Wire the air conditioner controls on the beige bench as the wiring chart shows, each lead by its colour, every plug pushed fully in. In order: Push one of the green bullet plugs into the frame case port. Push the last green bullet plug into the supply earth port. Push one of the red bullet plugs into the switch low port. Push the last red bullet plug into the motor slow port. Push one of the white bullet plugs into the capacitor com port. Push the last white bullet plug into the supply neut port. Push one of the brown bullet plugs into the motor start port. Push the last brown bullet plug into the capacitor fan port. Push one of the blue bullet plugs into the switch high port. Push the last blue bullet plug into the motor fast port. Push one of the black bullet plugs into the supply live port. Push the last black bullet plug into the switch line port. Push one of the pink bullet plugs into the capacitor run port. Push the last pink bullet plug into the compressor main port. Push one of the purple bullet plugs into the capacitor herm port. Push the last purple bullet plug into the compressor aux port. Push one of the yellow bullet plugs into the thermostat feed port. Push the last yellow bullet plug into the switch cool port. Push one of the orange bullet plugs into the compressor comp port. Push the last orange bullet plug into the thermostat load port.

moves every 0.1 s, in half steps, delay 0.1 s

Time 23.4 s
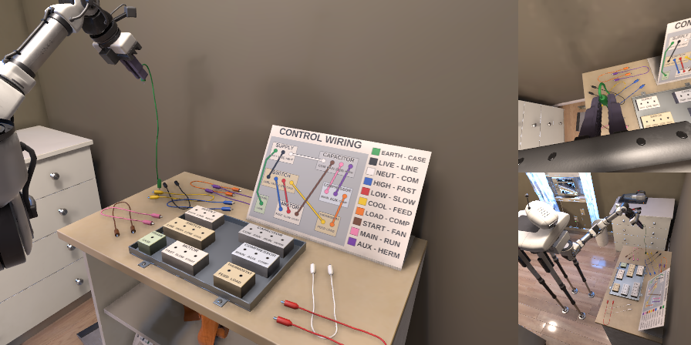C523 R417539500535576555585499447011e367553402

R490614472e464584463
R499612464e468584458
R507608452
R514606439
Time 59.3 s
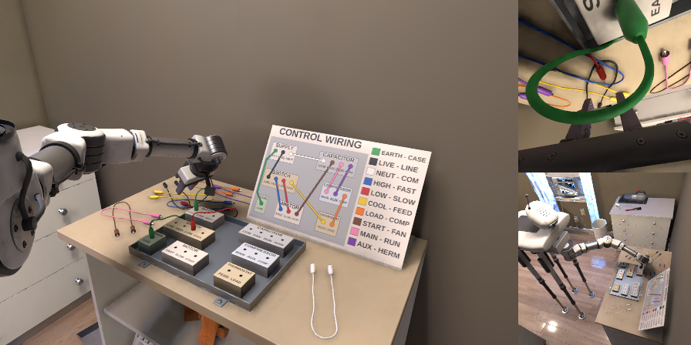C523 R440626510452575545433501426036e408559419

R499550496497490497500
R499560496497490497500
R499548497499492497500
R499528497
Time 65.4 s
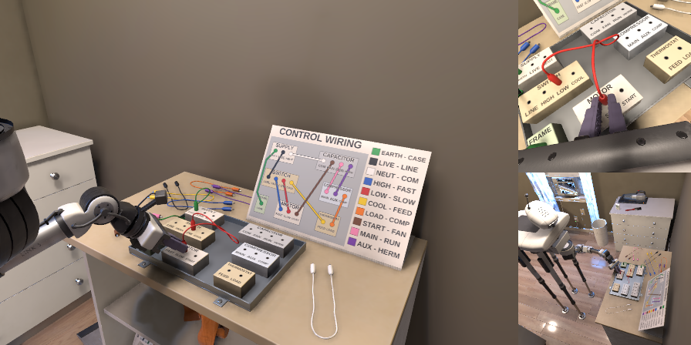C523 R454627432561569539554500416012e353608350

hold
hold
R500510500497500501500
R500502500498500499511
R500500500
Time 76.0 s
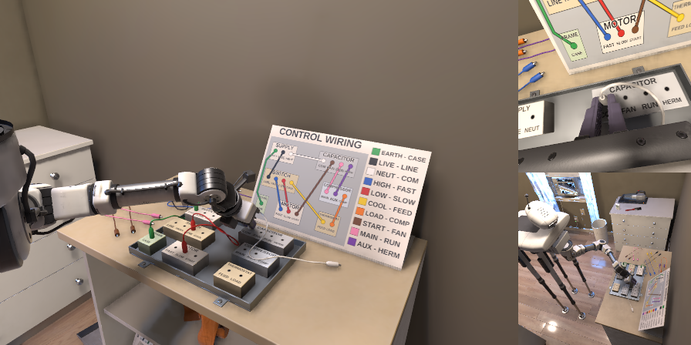C523 R495627459537575555584498446011e386586406

hold
hold
hold
hold
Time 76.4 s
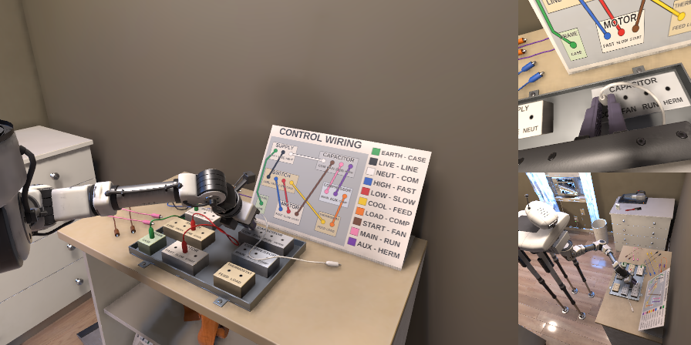C523 R495627459537575555584498446011e386586406

hold
hold
hold
hold
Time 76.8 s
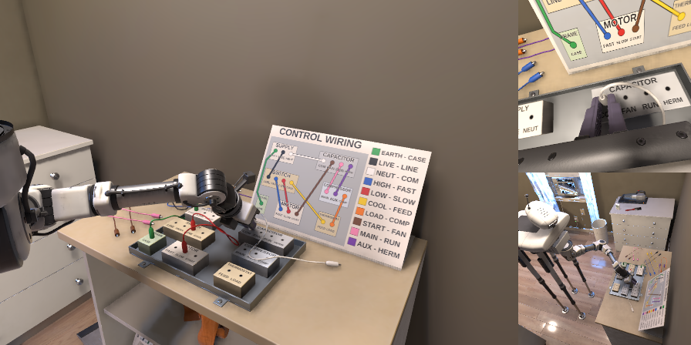C523 R495627459537575555584498446011e386586406

hold
hold
hold
hold
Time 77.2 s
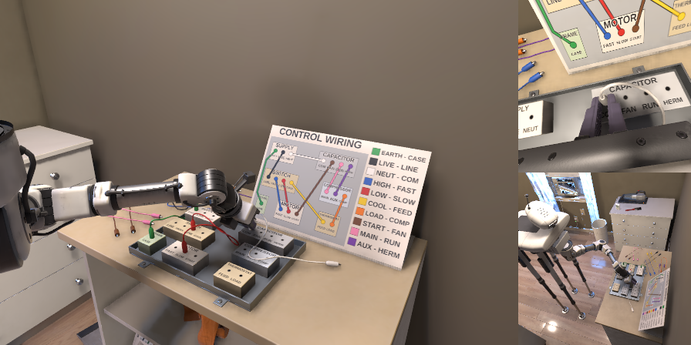C523 R495627459537575555584498446011e386586406

hold
hold
hold
hold
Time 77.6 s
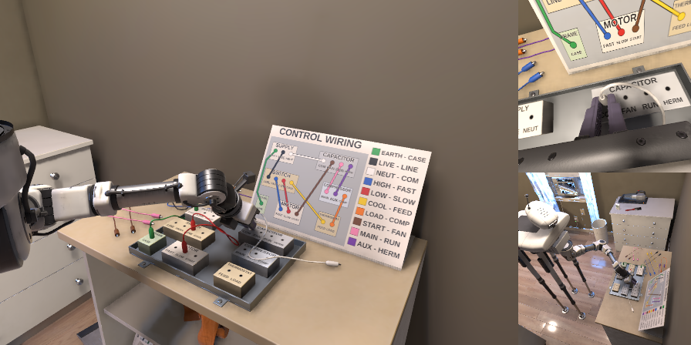C523 R495627459537575555584498446011e386586406

hold
hold
hold
hold
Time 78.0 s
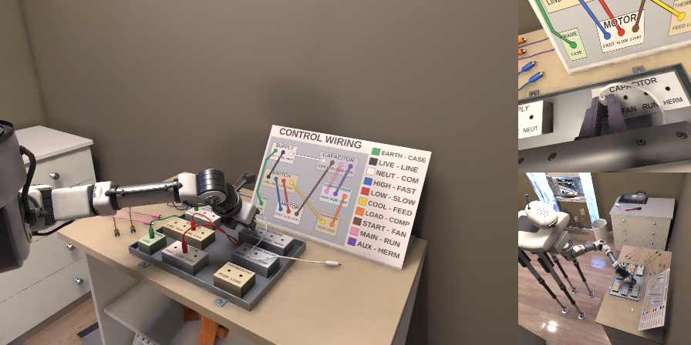C523 R495627459537575555584498446011e386586406

hold
hold
R500510500497500501500
R500502500500500500512
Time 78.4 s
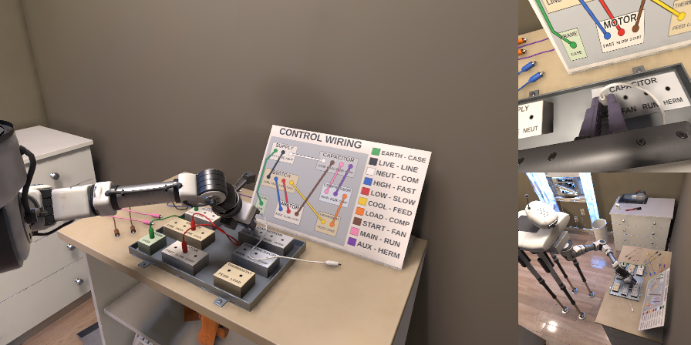C523 R495627459537575555584498446011e386587406

R500500500
hold
hold
R499496497
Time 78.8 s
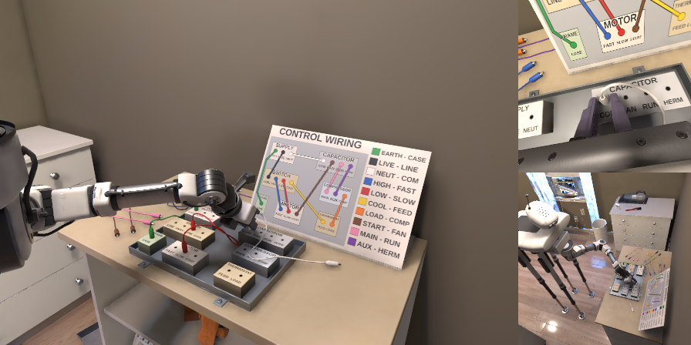C523 R495627459537575556584498446023e385587406

R490480486
R483456473500498500513
R489422469495492503500e499456516
R501400473487480506500e532436538
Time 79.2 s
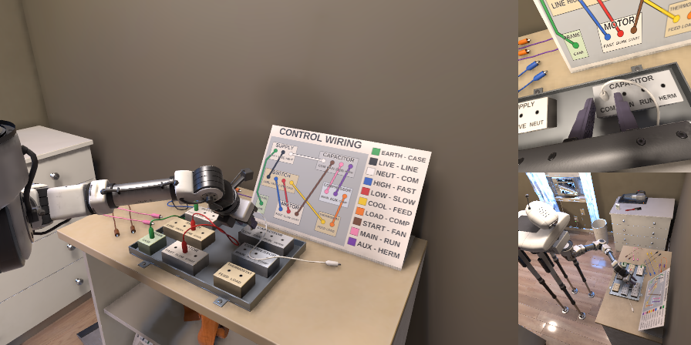C523 R493623456536575556585498447036e383585405

R523410474473462512500
R541440471461446515500
R553472467455438515500e645464546
R556496466452436511500e626450533
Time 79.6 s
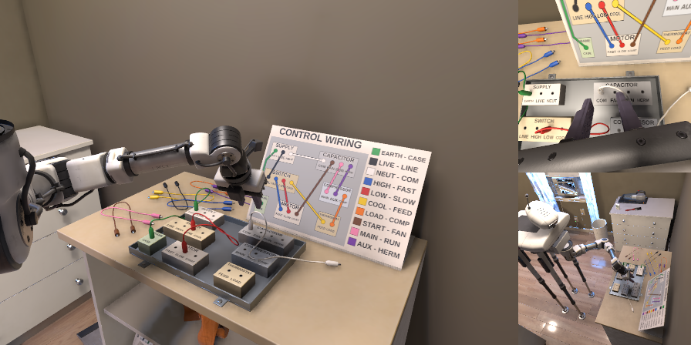C523 R497606450518586548595497469036e398574415

R558508464451436503500e606440523
R560508465451434496500e584442513
R563508464453434491500e573478503
R564506464454436487500e561516495
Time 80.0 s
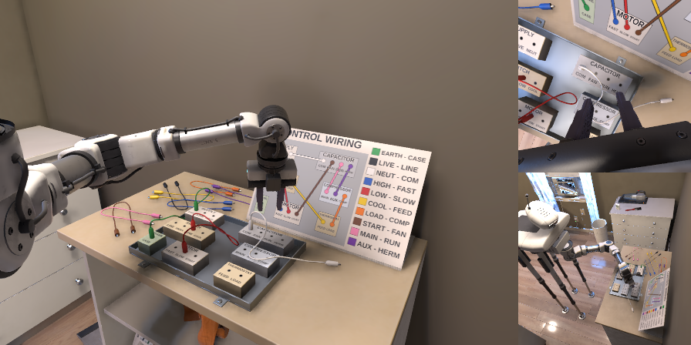C523 R509606443499598517599498516036e421563420

R568508466456436479500e545536492
R570508468458436474500
R571506471462436468500
R575506472465436465500
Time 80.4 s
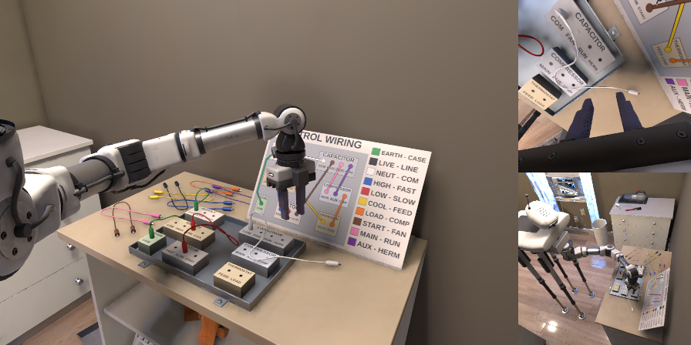C523 R525607435515597483576499564036e432572418

R576516475468434462500
R573530478473436460500
R562556485481444462500
R550572489490456467500
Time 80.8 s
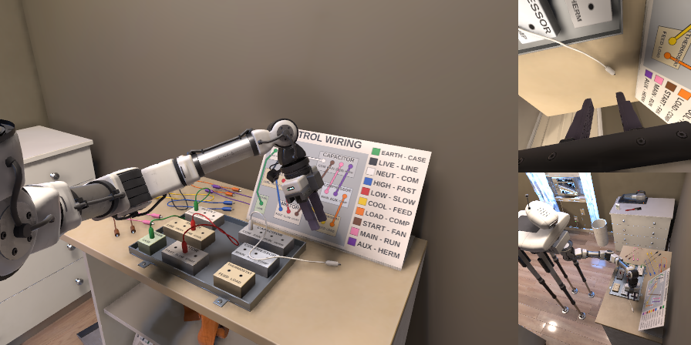C523 R538611430545586477544501590036e430584414

R536570493495470477500
R523552495499480485500
R509528499501490492500
hold
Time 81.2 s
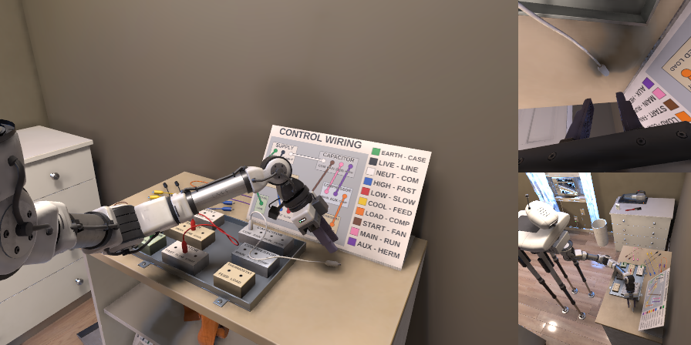C523 R546624429565575486520501598036e426602405

hold
hold
R501518503499492491500
R502534507496484482500
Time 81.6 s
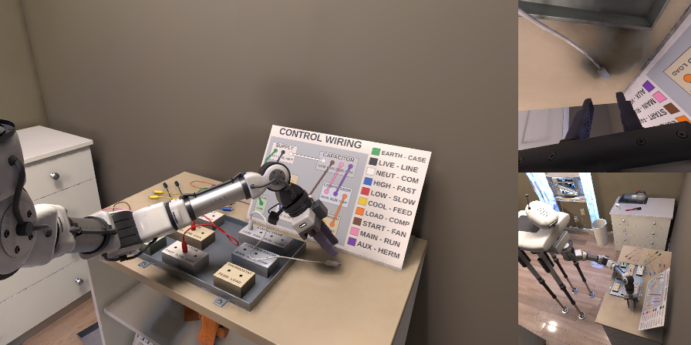C523 R547626429567573488518500598036e425603404

R500544506497482478500
R500542506498484480500
R501542504500490487500
R501536504e495516484
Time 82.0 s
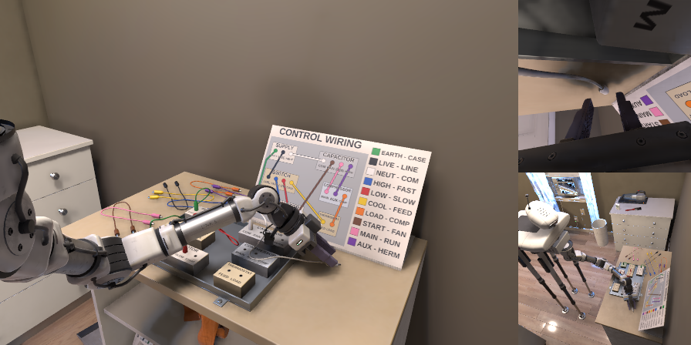C523 R547635431577563494507501600036e421614395

R499522502500498500500e497504497
hold
hold
R500504500500500500464
hold
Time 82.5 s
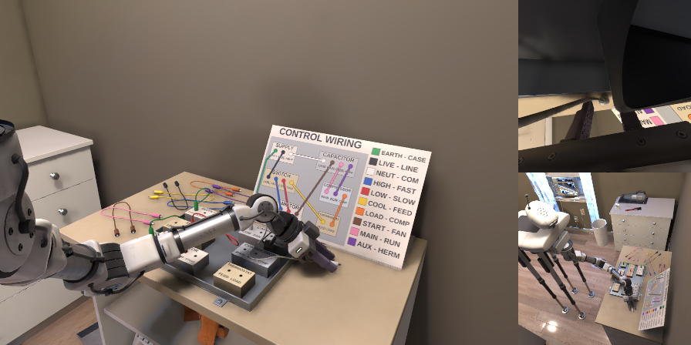C523 R547637431578563495506501600036e421615395

hold
hold
hold
hold
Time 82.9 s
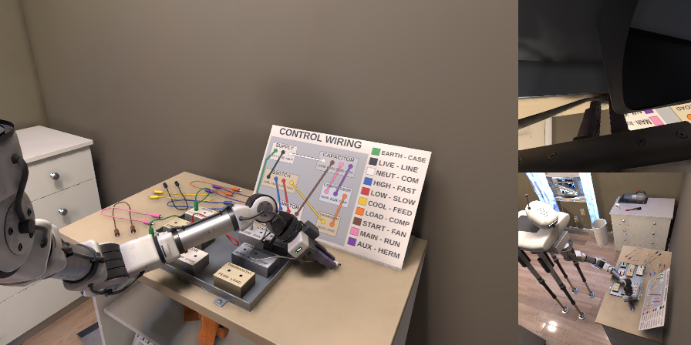C523 R546637431578563495506501600012e421615395

hold
hold
R497474501
R492440504499504502500
R480404508501512509500e497444547
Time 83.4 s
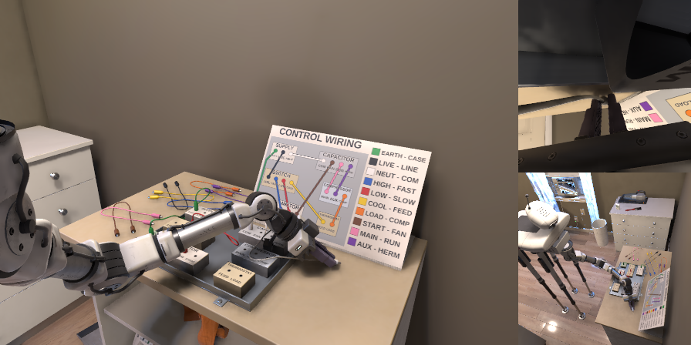C523 R546634431578563495506501600012e421615395

R467386512503524518500e499416567
R445388520505538529500e506390576
R428406527509552537500e514378572
R415434535515562543500
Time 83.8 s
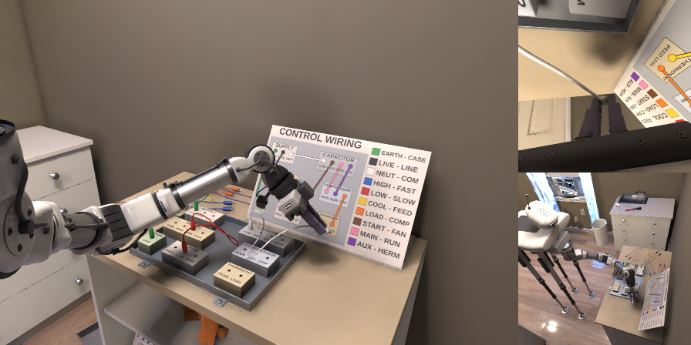C523 R535610435561577480531500595012e421593411

R404462542523566545500
R400480547530568544500
R400490549533568540500e499418523
R400492553538568538500e486430516
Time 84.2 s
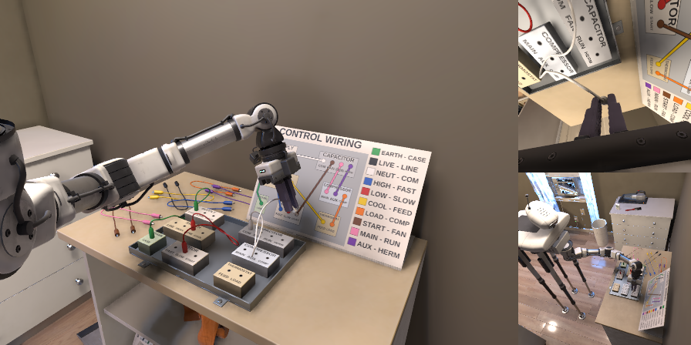C523 R516605444524594478572498570012e423573418

R401490558544568533500e466426514
R405488559546568526500e442424510
R406486562548566520500e425442503
R410488561549566512500e408466493
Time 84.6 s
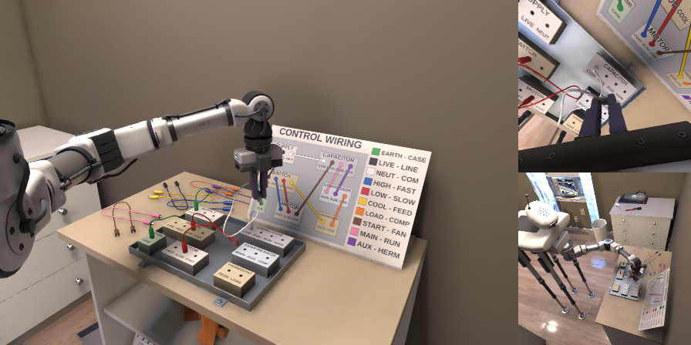C523 R496602456501600506596498527012e412560420

R417488559551566506500e390480483
R420492556552566501500e381504471
R427492554550566495500e373534456
R432504553549566487500e368548440
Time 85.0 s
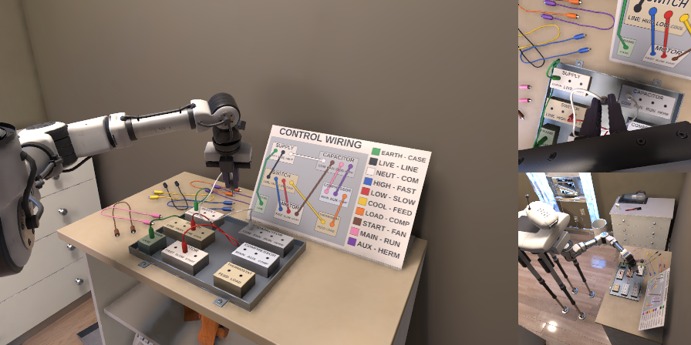C523 R479600468511591540598498479012e388560414

R436524548546564483500
R450558536532546485500
R470584522518524491500
R486584510e482552471
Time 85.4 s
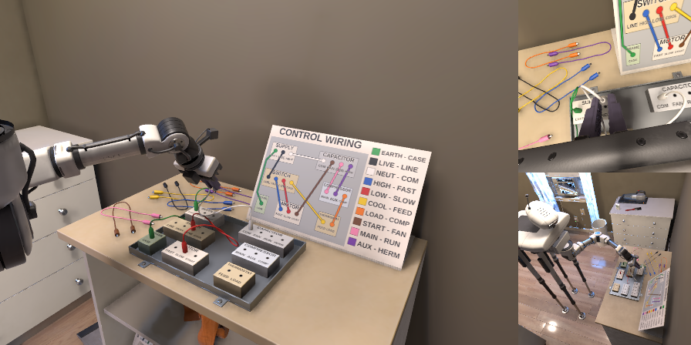C523 R469610476535577553585498447012e369574401

R492562506503502499500e494530485
R495532503
hold
hold
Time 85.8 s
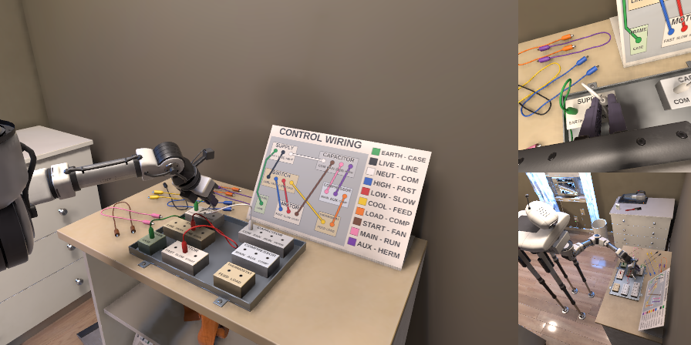C523 R468619477536576554584498446012e369578399

hold
R498506499
R498516499
R498522499
R500522500
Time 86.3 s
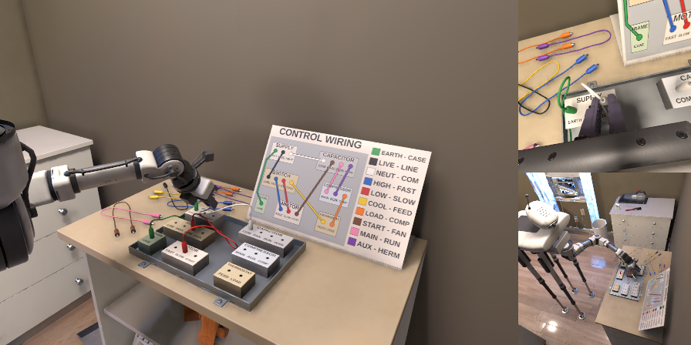C523 R467621476536576554584498447012e369579399

R500520500
R500518500
R500518500
R500520500
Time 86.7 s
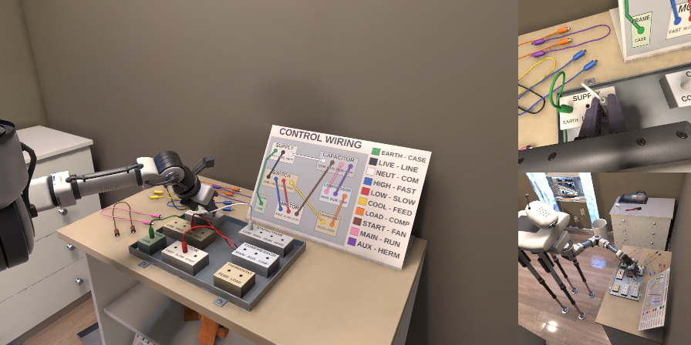C523 R467625476536576554585498447012e369582398

R500526500
R501530503
R501528503
hold
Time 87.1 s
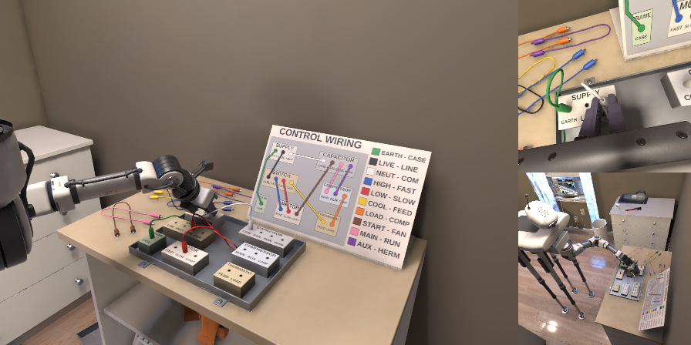C523 R467626476537575556584498446012e369584397

hold
hold
hold
hold
R501528503489500507500e513484517
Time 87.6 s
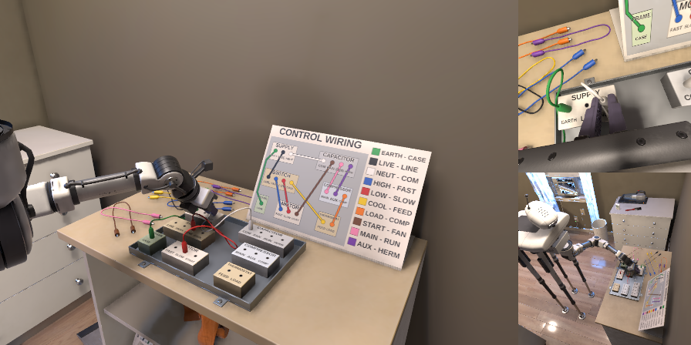C523 R467626476537575556584498446012e369584397

R503528505484500511500
R503528505480498515500
R503526505481498513500
R501518503
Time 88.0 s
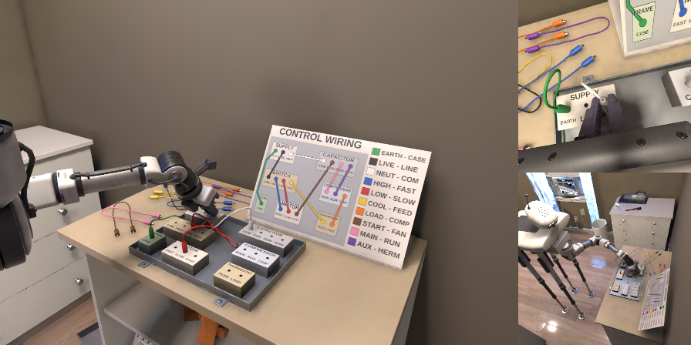C523 R468627477532582548585499447012e373578402

hold
hold
R499510502497500501500
R500502500500500500511
R500500500
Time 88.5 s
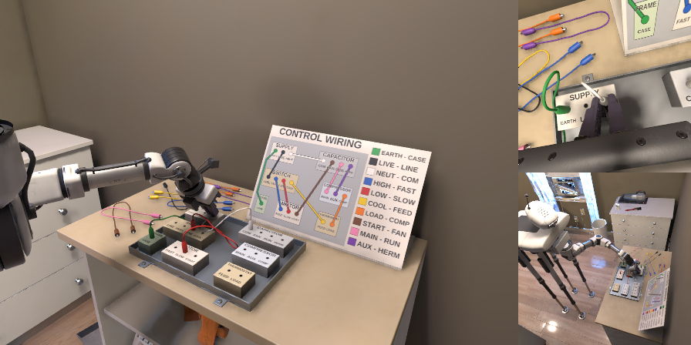C523 R468627477531583547585498447012e373578402

hold
hold
hold
hold
